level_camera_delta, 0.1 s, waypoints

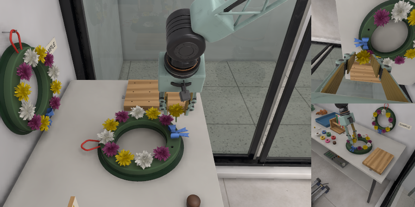R 67 524 664, 1 92 40, -100 -1 4, 57. Base. Camera 655, 0 61 80, 100 1 0

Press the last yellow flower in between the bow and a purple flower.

R487508447498519500499 B500500500
